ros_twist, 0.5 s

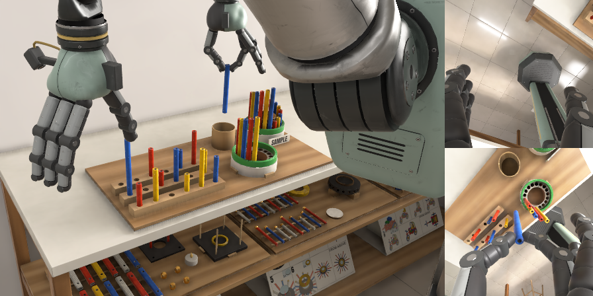R 492 -254 288, -5 -3 -100, -89 -45 6, 6, tips 0 -13 144, 23 77 145, 0 11 146, -23 82 144. L 388 290 324, 0 0 -100, 0 -100 0, 126, tips 0 76 145, 23 -74 147, 0 -74 147, -23 -74 147. Base. Camera -40 701 633, 43 -78 -46, -86 -51 5

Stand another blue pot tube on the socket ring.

right_twist: {linear: {x: -0.040, y: -0.075, z: -0.048}, angular: {x: 0.00, y: 0.00, z: -0.01}}
right_gripper: {position: 0.000}
right_thumb: {thumb_x: 0.000, thumb_y: 0.000, thumb_z: 0.000}
right_index: {index_x: 0.000, index_y: 0.000, index_z: 0.000}
right_middle: {middle_x: 0.000, middle_y: 0.000, middle_z: 0.000}
right_ring: {ring_x: 0.000, ring_y: 0.000, ring_z: 0.000}
left_twist: {linear: {x: 0.000, y: -0.001, z: 0.000}, angular: {x: 0.00, y: 0.00, z: 0.00}}
left_gripper: {position: 0.126}
left_thumb: {thumb_x: 0.000, thumb_y: 0.000, thumb_z: 0.000}
left_index: {index_x: 0.000, index_y: 0.000, index_z: 0.000}
left_middle: {middle_x: 0.000, middle_y: 0.000, middle_z: 0.000}
left_ring: {ring_x: 0.000, ring_y: 0.000, ring_z: 0.000}
cmd_vel: {linear: {x: 0.000, y: 0.000}, angular: {z: 0.000}}
